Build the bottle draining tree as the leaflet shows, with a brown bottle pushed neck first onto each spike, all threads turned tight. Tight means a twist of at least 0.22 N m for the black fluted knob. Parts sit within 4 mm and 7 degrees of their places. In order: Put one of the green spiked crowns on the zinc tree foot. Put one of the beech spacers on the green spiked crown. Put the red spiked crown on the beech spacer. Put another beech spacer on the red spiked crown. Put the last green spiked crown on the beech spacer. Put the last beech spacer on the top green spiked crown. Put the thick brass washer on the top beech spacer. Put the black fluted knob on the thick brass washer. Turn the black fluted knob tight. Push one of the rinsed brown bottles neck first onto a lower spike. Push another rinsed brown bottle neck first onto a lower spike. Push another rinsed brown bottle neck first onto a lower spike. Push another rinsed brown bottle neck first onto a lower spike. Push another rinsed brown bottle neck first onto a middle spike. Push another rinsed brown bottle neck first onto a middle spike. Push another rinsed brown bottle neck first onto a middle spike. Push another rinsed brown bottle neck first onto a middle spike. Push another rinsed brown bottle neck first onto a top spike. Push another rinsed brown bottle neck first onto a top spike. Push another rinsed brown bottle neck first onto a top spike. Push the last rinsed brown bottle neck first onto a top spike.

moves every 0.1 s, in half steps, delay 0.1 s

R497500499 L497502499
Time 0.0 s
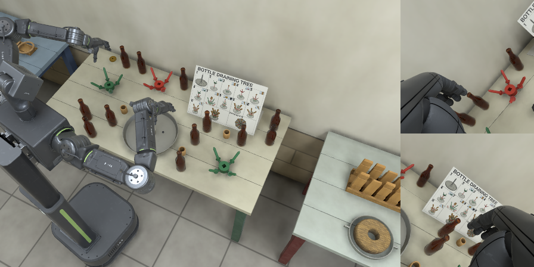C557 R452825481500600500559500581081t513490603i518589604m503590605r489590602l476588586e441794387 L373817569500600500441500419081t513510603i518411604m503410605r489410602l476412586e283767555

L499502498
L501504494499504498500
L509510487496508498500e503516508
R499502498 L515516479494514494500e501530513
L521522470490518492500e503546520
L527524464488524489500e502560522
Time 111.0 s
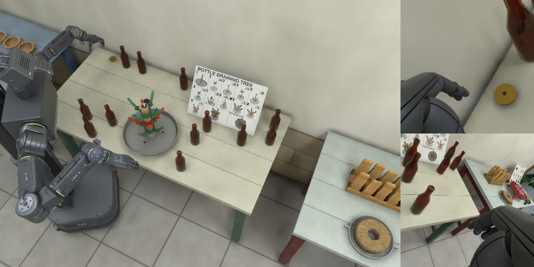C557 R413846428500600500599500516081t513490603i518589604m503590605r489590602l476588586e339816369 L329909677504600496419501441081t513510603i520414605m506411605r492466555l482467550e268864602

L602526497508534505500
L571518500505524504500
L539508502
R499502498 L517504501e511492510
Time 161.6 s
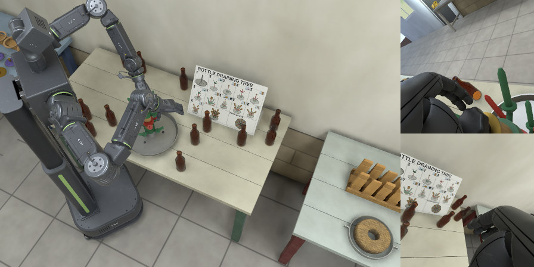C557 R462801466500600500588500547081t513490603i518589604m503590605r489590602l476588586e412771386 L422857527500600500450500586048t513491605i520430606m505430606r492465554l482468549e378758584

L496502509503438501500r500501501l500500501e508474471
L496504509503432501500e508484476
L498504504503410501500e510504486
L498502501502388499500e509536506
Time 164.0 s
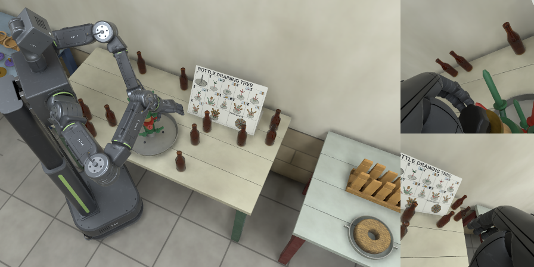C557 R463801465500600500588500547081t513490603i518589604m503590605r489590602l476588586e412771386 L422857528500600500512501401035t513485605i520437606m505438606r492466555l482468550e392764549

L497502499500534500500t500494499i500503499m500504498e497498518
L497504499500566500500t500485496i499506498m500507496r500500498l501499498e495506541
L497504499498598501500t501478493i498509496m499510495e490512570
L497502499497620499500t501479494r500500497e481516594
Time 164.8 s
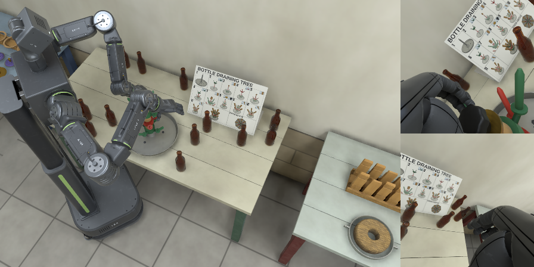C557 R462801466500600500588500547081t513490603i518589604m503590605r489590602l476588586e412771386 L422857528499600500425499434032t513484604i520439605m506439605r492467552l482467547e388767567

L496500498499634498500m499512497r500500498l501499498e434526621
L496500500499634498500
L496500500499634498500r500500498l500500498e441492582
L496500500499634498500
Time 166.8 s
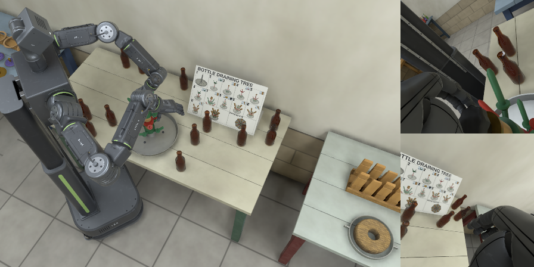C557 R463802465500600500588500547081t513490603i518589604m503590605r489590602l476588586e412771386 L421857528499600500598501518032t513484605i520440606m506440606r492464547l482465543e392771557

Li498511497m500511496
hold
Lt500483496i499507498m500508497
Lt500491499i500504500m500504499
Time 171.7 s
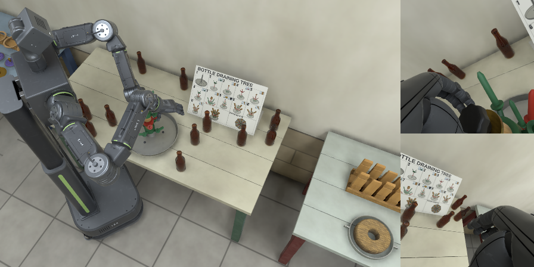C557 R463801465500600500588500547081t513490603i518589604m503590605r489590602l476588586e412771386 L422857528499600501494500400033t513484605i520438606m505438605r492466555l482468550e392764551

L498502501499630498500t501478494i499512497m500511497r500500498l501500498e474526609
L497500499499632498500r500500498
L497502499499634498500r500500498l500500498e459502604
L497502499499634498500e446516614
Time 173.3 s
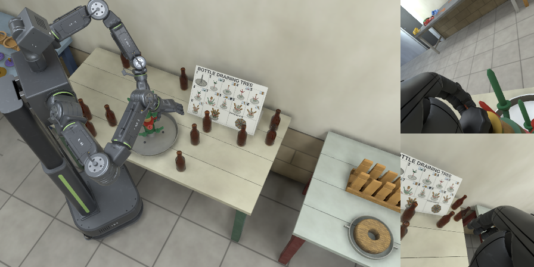C557 R463801466500600500588500547081t513490603i518589604m503590605r489590602l476588586e412771386 L422857527501600498490502599032t513486605i520441605m505441605r491465547l482466543e381758578

L497502502503632501500e522600482
Re503500501 L498502504503630501500e528596461
L499502503503630501500
Re500498500 L498502501502630499500e544508390
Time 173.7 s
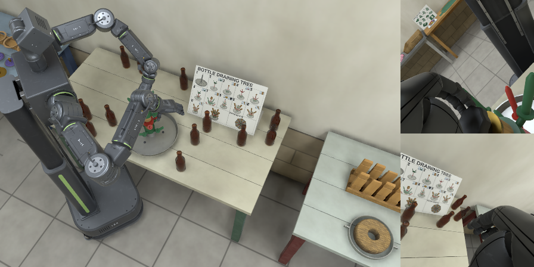C557 R463801465500600500588500547081t513490603i518589604m503590605r489590602l476588586e412771386 L422857527500600499561501579032t513485604i520441605m505441605r491465547l482466543e385773576

L497502499500624500500e546454351
L498500501502590499500e534444373
L500500500502550499500
hold
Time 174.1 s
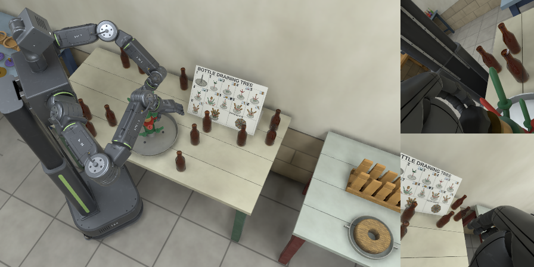C557 R463801465500600500588500547081t513490603i518589604m503590605r489590602l476588586e412771386 L422857527500600499598501522032t514484604i520440605m505440605r491465547l482466543e392771557

Lt500477494r500499499l500499499
hold
hold
Lt500488498i499505499m500505499
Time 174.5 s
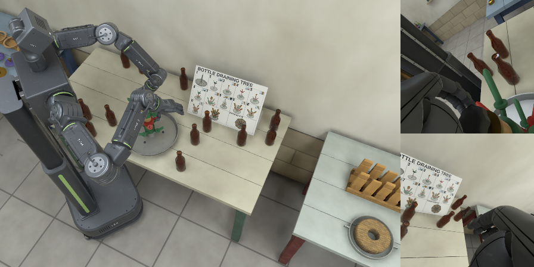C557 R462801466500600500588500547081t513490603i518589604m503590605r489590602l476588586e412771386 L422857528500600499599500514032t513484604i521440605m505440605r491464547l482465543e392770553

L498500501500496500500t501500500i500501500m500501500r500501501l500501501
L498500501500488500500t501501500i500499500m500499500
L498500501500472500500t501502500i500499500m500499500e494508532
L498502501500438500500t500502500i500498500m500498500e484518572
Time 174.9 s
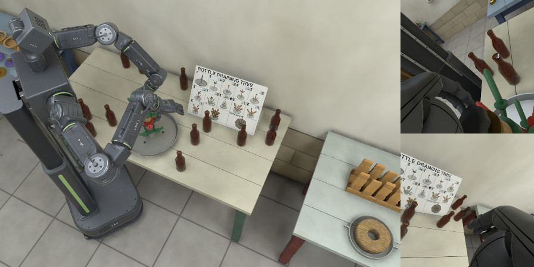C557 R462801465500600500588500547081t513490603i518589604m503590605r489590602l476588586e412771386 L422857528500600500599500516035t513485605i521438606m506438606r491465547l481465543e392770553

L497502502500404500500t500503500i500498500m500498500e468530615
L497502502500380500500t500506500i499492500m500493500r500500501l501501502e454540637
Re499498498 L497500502500370500500t499505500i499494500r500501505l501502503e438546645
L497498502499366498500t499503500l501501505e432530632
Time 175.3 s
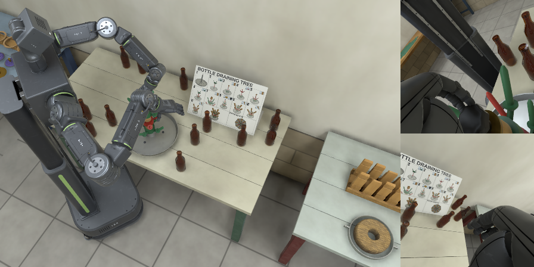C557 R463802465500600500588500547081t513490603i518589604m503590605r489590602l476588586e412771386 L422857528500600501582500557041t513488605i521435606m506435606r491465548l481466544e389774568

L498498501499364498500
L497498499497364499500
L499498498496364498500r500500502l500500501
L498498497496364498500l500500501
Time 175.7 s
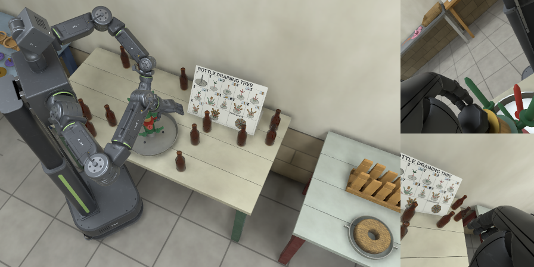C557 R462801466500600500588500547081t513490603i518589604m503590605r489590602l476588586e412771386 L422857528500600502520498598048t513491605i520431606m506430606r491466552l482467548e379775586

L496498498496368498500l500500501
L494498499494392499500r500500502
L498498504497416499500e518420442
L499500506499436498500
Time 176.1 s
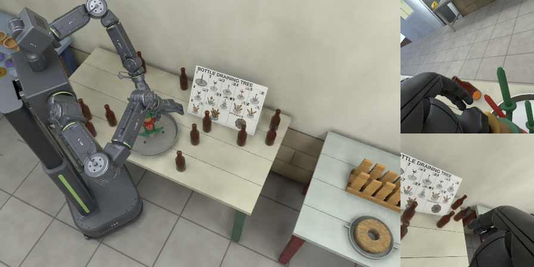C557 R462801466500600500588500547081t513490603i518589604m503590605r489590602l476588586e412771386 L422857527500600500450500587048t512491605i520431606m506430606r492466554l482467549e378759584

L498502508503444501500e508472471
L495504508503448501500
L496502505502430499500e508496483
L498502501502404499500e507520500
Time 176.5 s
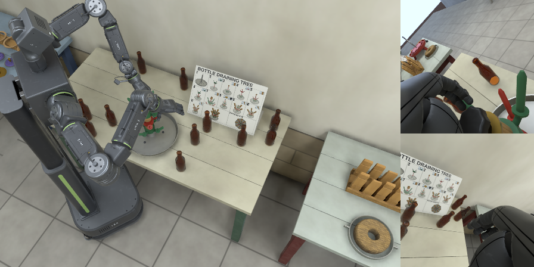C557 R463801466500600500588500547081t513490603i518589604m503590605r489590602l476588586e412771386 L422857527500600499423500564048t512491605i520431606m506430606r492466555l482467550e380753578

L498502501502382499500e507558519
L495504503501372502500e505600535
L492504505502368503500e511618521
L490504506502366503500e524600485
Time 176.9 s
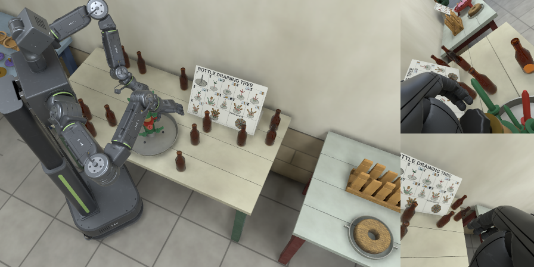C557 R462801465500600500588500547081t513490603i518589604m503590605r489590602l476588586e412771386 L423857527501600499400501510048t512491605i520431606m506430606r492466555l482467550e381760580

L492502503502366503500e541546437
L494502499501366502500e550494395
L497500495502364499500e550460369
L498498497503364498500e541454366
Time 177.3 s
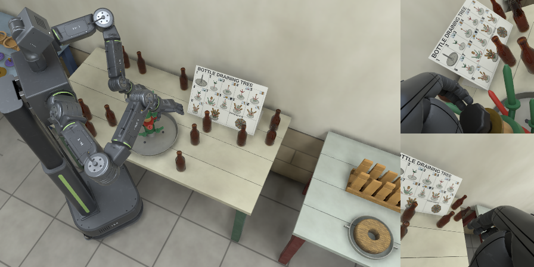C557 R462801466500600500588500547081t513490603i518589604m503590605r489590602l476588586e412771386 L422857528498600499421498439048t512491605i520431606m506430606r492466555l482467550e386771574

L499498498503364498500e528460376
L500498500503366498500e519474394
L501498497501394497500e511484423
L502498496501436497500
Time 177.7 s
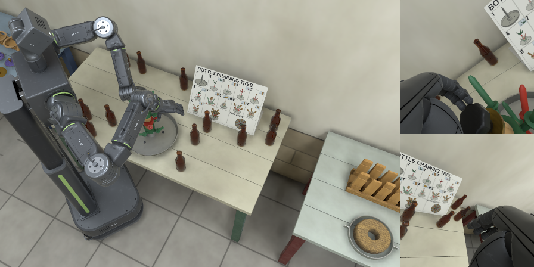C557 R462802465500600500588500547081t513490603i518589604m503590605r489590602l476588586e412771386 L421857528499600500486500401048t512491605i520431606m506430606r492466555l482467550e392764554

hold
hold
hold
hold
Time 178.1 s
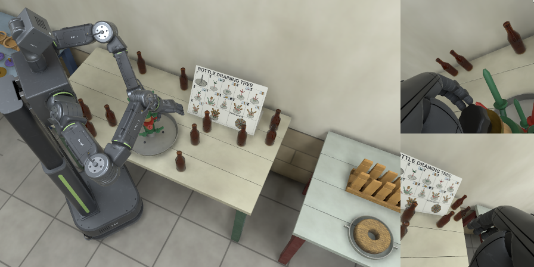C557 R462801465500600500588500547081t513490603i518589604m503590605r489590602l476588586e412771386 L422857528500600500514500401048t512491605i520431606m506430606r492466555l482467550e392764548

Lt500496500i500503500m500504500
L498504501500502500500t500491500i500509500m500510500
L498504501500504500500t500488500i500512500m500513500
L497502502500508500500t500489500i500512500m500513500
L496502500500520500500t500497500i500502499m500502499e499500513
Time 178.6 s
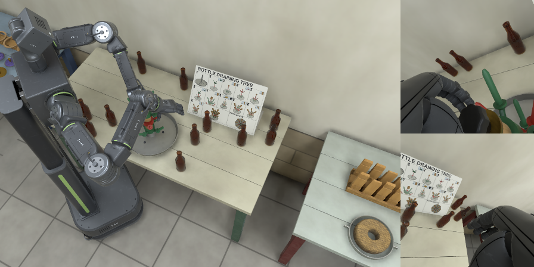C557 R463801465500600500588500547081t513490603i518589604m503590605r489590602l476588586e412771386 L422857528500600500513500401035t512485605i520437606m506437606r492466555l482467550e392764548

L497502499500536500500t501487497i499507498m499507497r500500499e498504523
L497504499500568500500t502474492i498512496m499512494r500500497l501500498e494504546
L497502499499598498500t502466487i498518495m499517493e489508568
L497502499497622499500e481518594
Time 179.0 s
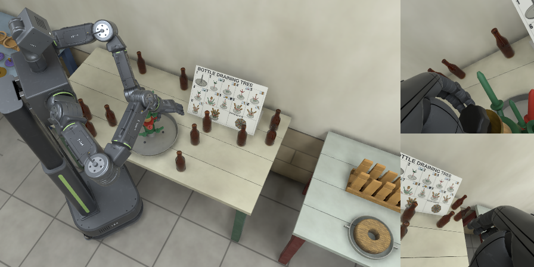C557 R463802465500600500588500547081t513490603i518589604m503590605r489590602l476588586e412771386 L422857528499600500494500400032t513484605i520439605m505439606r492466555l482467549e392764551

L497502499497632499500t502466487i498519494m500518493r500500498l501500498e473530611
L497500499499634498500r500500498
L496502500499634498500r500500498l500500498e459502601
L496502500499636498500e442516619
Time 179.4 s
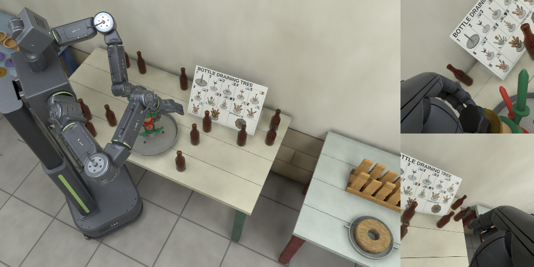C557 R462801466500600500588500547081t513490603i518589604m503590605r489590602l476588586e412771386 L422857528499600500431499428031t513483605i520439605m504439605r492466552l483467547e388767567

L496500500500636500500i498518495r500500498l500500498e433526620
L496500500499638498500
L496502500499638498500e443490576
L496502500499638498500r500499498l500499499
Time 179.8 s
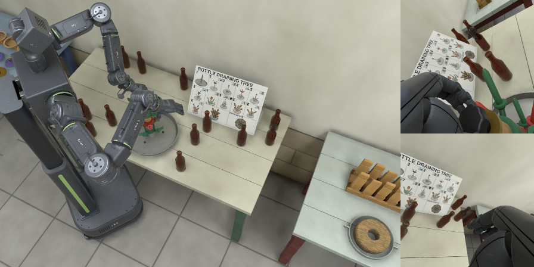C557 R462801466500600500588500547081t513490603i518589604m503590605r489590602l476588586e412771386 L422857528499600501400499496031t513483605i521440605m505439605r492466550l482467545e379769585

L497502499497636499500
L497500499497630499500
L497500499496624498500e533430428
L499498498497624499500e534464434
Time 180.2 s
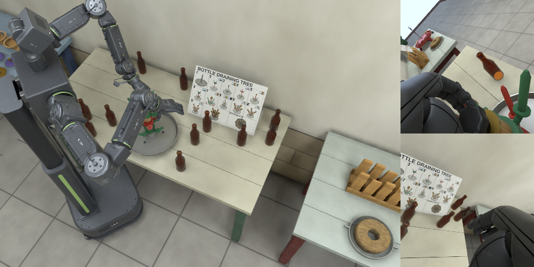C557 R462801466500600500588500547081t513490603i518589604m503590605r489590602l476588586e412771386 L422857527500600501426499567031t513483605i521440605m504440605r492465548l482466544e376761586

L497500499500630500500e531504455
L496500500501634502500t500464487i497515496m500514495r500499499l500499499e526542477
L495500503504636502500e523568488
L495500503503636501500e521590492
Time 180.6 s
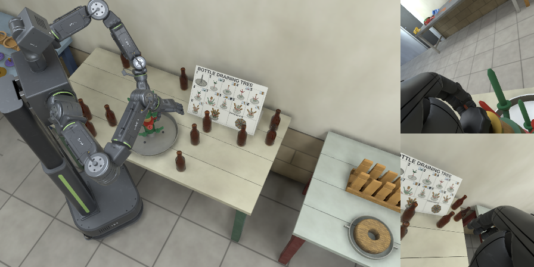C557 R462801466500600500588500547081t513490603i518589604m503590605r489590602l476588586e412771386 L422857527501600498489502599031t515486605i520442605m504442605r492465548l482466543e381759578

L498502504503634501500e522602482
L499502503503610501500e521588477
L499502503503576501500t497464487r499499500
L499502503502548499500
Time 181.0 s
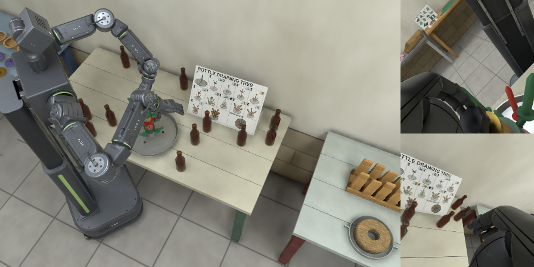C557 R463801465500600500588500547081t513490603i518589604m503590605r489590602l476588586e412771386 L421857527500600499559501580031t516485605i519441606m504442605r492465547l482465543e385773576

L499502503502534499500t495465487i499517495m501514494
L498502501500528500500
L498502501500528500500t494465486m501515494
L498502501500528500500
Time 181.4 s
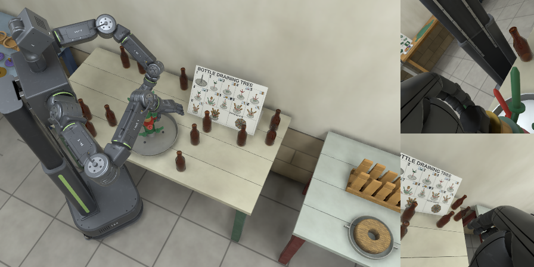C557 R462801465500600500588500547081t513490603i518589604m503590605r489590602l476588586e412771386 L422857528500600500577500564031t516484605i519440606m504441606r491464547l482465543e387777572

L498502501502528499500e507512484
L498502501502524499500
L498502501500518500500
L498502501500514500500
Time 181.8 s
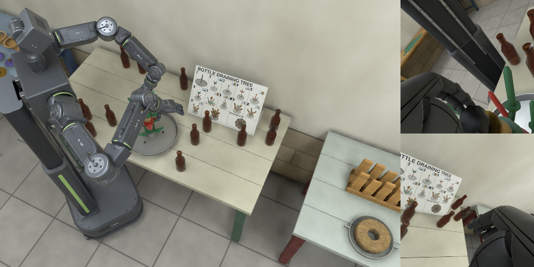C557 R462801465500600500588500547081t513490603i518589604m503590605r489590602l476588586e412771386 L422857528500600500585500552031t514484605i519440606m504440606r491464547l482465543e388779570

L498502501500512500500t495466486
L498502501502510499500
L498500501501510497500e505490490
L498500501499510498500
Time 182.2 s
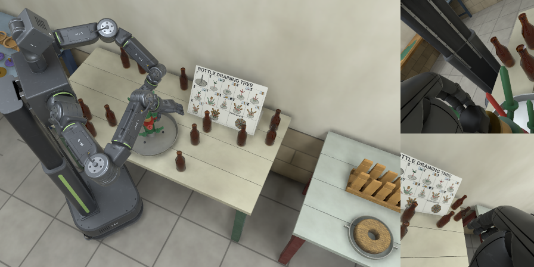C557 R462801465500600500588500547081t513490603i518589604m503590605r489590602l476588586e412771386 L422857528499600500589501546031t514484605i519440606m504440606r491464547l482465543e388780568

L498500501500510500500t494466486e507486484
L498502501500510500500e507486481
L498502501502510499500e509484480
L497502499502510499500
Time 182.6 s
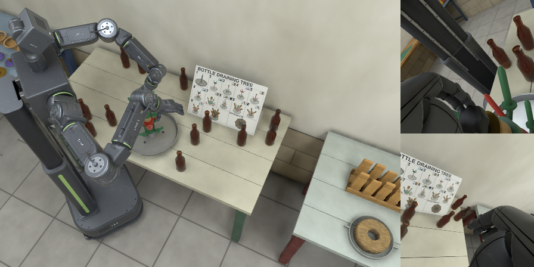C557 R462801465500600500588500547081t513490603i518589604m503590605r489590602l476588586e412771386 L422857528499600500591501542031t513483604i520440606m504440606r491464547l482465543e389778566

L499500498502512499500
L499500498500512500500e505490485
L498500501499512498500
L498502501499510498500e504486483
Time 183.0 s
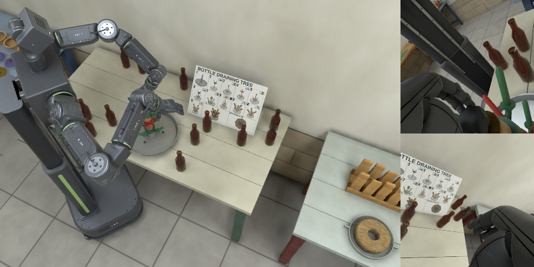C557 R462801466500600500588500547081t513490603i518589604m503590605r489590602l476588586e412771386 L422857528499600500593500537031t512483604i520440606m504440606r491464547l482465543e390777564

L497502499499510498500
L497502499502510499500e506486480
L499500498502512499500
L499500498500516500500e506484472
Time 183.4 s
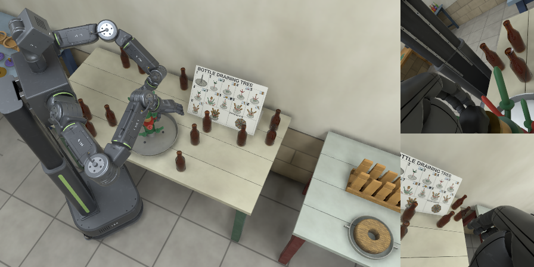C557 R462801465500600500588500547081t513490603i518589604m503590605r489590602l476588586e412771386 L422857528500600500595500533031t512483604i520440606m504440606r491464547l482465543e391775562

L497502499500520500500e507480465
L497502499500520500500
L497502499502518499500e504482472
L497502499502514499500
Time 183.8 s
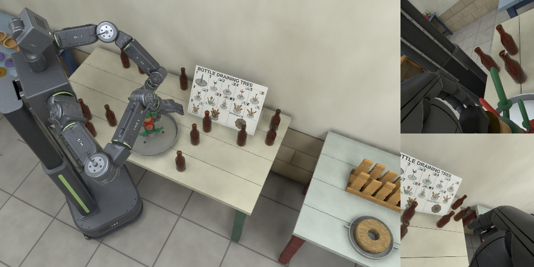C557 R462801465500600500588500547081t513490603i518589604m503590605r489590602l476588586e412771386 L422857528499600500597501524031t512483604i520440606m504440606r491464547l482465543e392772557

L497500499499512498500t495466487m501517493e504488481
L497500499499512498500
L497502499500512500500e502490480
hold
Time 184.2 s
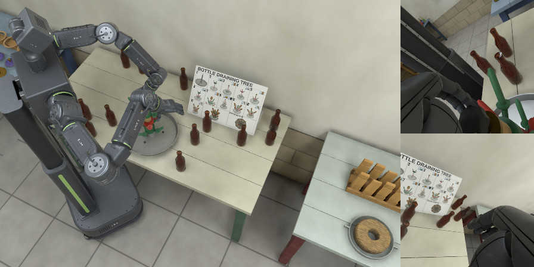C557 R462801465500600500588500547081t513490603i518589604m503590605r489590602l476588586e412771386 L422857528500600500598500518031t512483604i520440606m505440606r491464547l482465543e392771555

Lm500516494
hold
hold
Lt497477494i499512497m500511497
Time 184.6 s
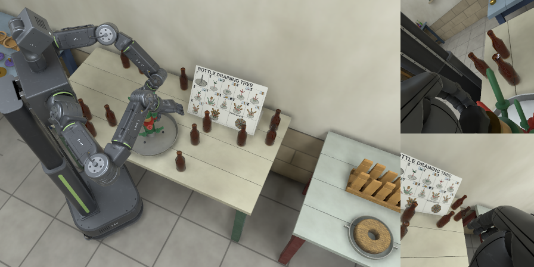C557 R462801465500600500588500547081t513490603i518589604m503590605r489590602l476588586e412771386 L422857528499600500599501515031t512484604i520440606m505440606r491464547l482465543e392770553

L497500499499498498500t499494499i500503499m500503499
L498500501499490498500t500501500i500499500m500499500e498502515
L498502501500474500500t500501500i499498500m500498500e494510532
L498502501500440500500t500501500i499498500m500498500e485522571
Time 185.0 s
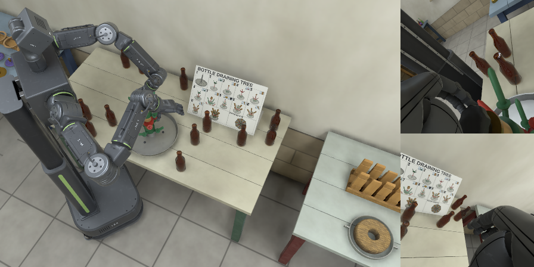C557 R462801465500600500588500547081t513490603i518589604m503590605r489590602l476588586e412771386 L422857527500600500598500518034t512485605i520438606m505438606r491464547l482465543e392770553

L498502501500404500500t500502500i499498500m500498500e470534611
L497502502500376500500t501506500i500494500m500494500r500500501l500500501e452540641
Re500500500 L498500504500364500500t501507499i500492499m500492499r500500503l501502503e434542647
L498498504499360498500t501505500i500494500m500494500r500501504l500501503e428522634
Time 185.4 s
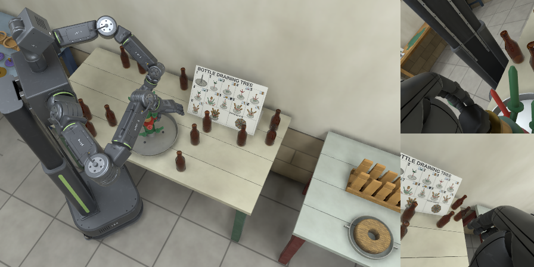C557 R463802465500600500588500547081t513490603i518589604m503590605r489590602l476588586e412771386 L422858527500600501576500565042t512489605i520434606m505434606r491464548l482465543e389774568

L498496501499358498500t500501500i500498500m500498500r500502506l501502505
L497496499497358499500
L497498499497360499500l501501503
L497498495496360498500t500499500r500500502
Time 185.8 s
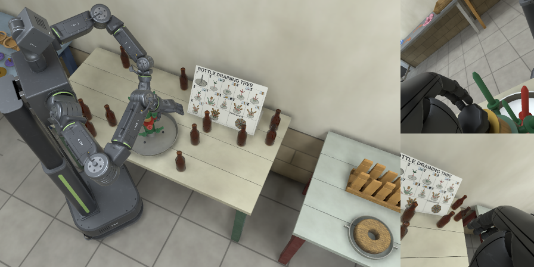C557 R462801466500600500588500547081t513490603i518589604m503590605r489590602l476588586e412771386 L422857528500600502506498600049t512492604i520430606m505430606r491466554l482467548e378775587

L496498498496368498500l500500501
L497498502496402498500l500500501
hold
hold
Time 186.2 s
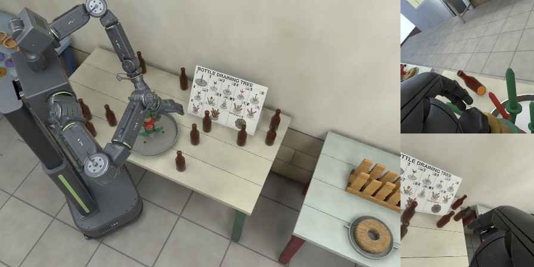C557 R462801465500600500588500547081t513490603i518589604m503590605r489590602l476588586e412771386 L422857527500600500443500582048t512491604i520430606m505431606r491466555l482467550e378757582

L497502507
hold
hold
L497502499t500494500i500505500m500506500
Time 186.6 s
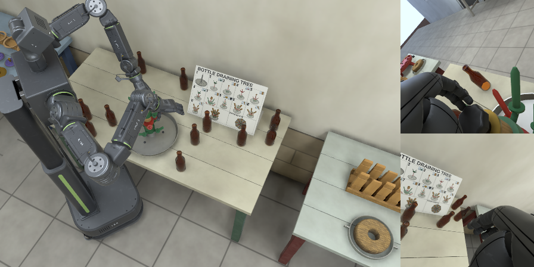C557 R462801466500600500588500547081t513490603i518589604m503590605r489590602l476588586e412771386 L422857528500600500439500579048t512491604i520430606m505431606r491466555l482467550e379755580

L497504499500502500500t500489500i500510500m500512500
L498504501500504500500t500488500i500512500m500513500
L498502501500506500500t500489500i500513500m500512500
L498502501500508500500t500495499i500503499m500504498
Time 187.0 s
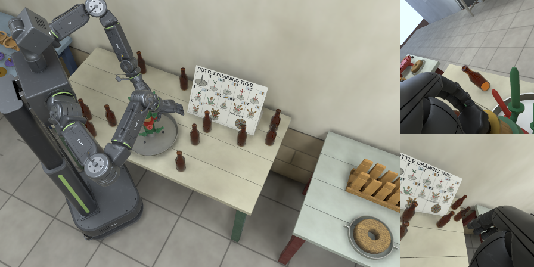C557 R462801465500600500588500547081t513490603i518589604m503590605r489590602l476588586e412771386 L422857528500600500440500580034t513485605i520438606m506438607r491466555l482467550e379755580

L496502500500512500500t501481495i499508497m499510495r500500498l500499498
L496504500500518500500t502468489i498513495m499515492l501500498
L497502502500520500500t503466487i498515495m499516493r500500498
L496502500500524500500t502466487i498518495m500518493r500500498l501500498
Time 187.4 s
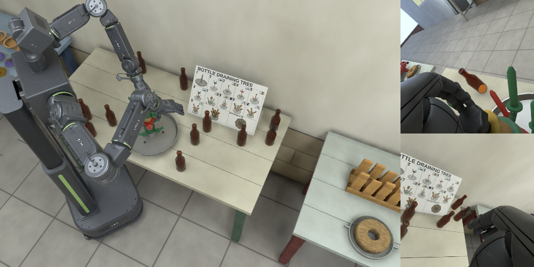C557 R463801465500600500588500547081t513490603i518589604m503590605r489590602l476588586e412771386 L422857528500600500445500584031t514483605i520439605m505440605r491466554l482467548e378757582

L496502500500524500500r500500498
L497502499500524500500t500467487r500500498l500500498
L496502500499524498500t499467487r500500498l500500498
L496502500499526498500
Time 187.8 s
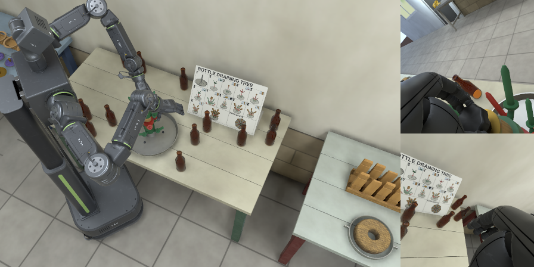C557 R463801466500600500588500547081t513490603i518589604m503590605r489590602l476588586e412771386 L422857528500600500457499590031t517483604i520439605m504440605r491466551l482467546e377761586

L494502499499526498500t496467487r500500498l500499498
L494502499500526500500
L494502499500526500500t493467487r500499498
L496500500500496500500
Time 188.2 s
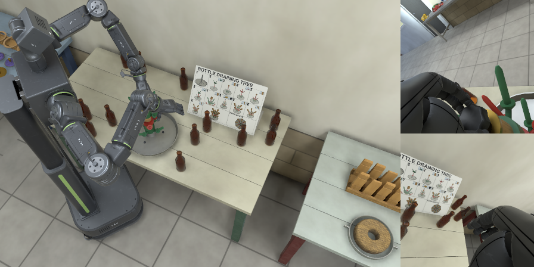C557 R463801465500600500588500547081t513490603i518589604m503590605r489590602l476588586e412771386 L422857528500600500469500595030t519482604i519439605m504440605r492466549l482466544e376766589

hold
Lt492467487r500499498l500499499
hold
L498502501
